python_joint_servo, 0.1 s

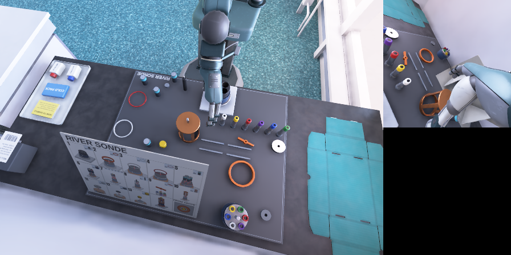R joints -14 17 101 22 -17, 625 150 189, 10 -16 -98, 88 47 1, 96, tips 15 -21 118, 21 115 119, 4 116 120. Torso joints 484. Base. Camera 909 216 732, -33 -15 -93, -36 93 -2
arm.servo_j([-0.252, 0.301, 1.768, 0.390, -0.302])
arm.gripper.move(0.096)
arm.move_thumb(0.015, -0.021, 0.118)
arm.move_index(0.021, 0.115, 0.119)
arm.move_middle(0.004, 0.116, 0.120)
torso.move(0.484)
base.move(0.000, 0.000, 0.000)

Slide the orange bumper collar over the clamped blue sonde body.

arm.servo_j([-0.304, 0.410, 1.662, 0.374, -0.300])
arm.move_thumb(0.015, -0.022, 0.118)
